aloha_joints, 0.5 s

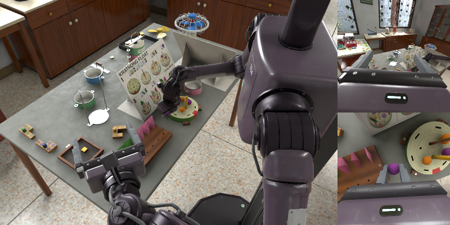R joints 0 33 -15 94 -59 -71 -64, 422 -307 105, 16 -22 -96, -63 -77 8, 28. L joints -10 48 42 124 -62 28 -116, 457 259 590, 57 -82 -7, -82 -58 0, 110. Torso joints 887. Base. Camera 246 594 1041, 13 -69 -71, -98 -19 0
[-0.183, 0.831, 0.731, 2.162, -1.078, 0.497, -2.028, 1.00, 0.001, 0.574, -0.258, 1.641, -1.022, -1.233, -1.125, 0.25, 0.887, 0.000, 0.000, 0.000]

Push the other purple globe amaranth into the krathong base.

[-0.182, 0.832, 0.729, 2.160, -1.078, 0.496, -2.029, 1.00, -0.095, 0.566, 0.023, 1.556, -1.056, -1.240, -0.990, 0.00, 0.888, 0.000, 0.000, 0.000]
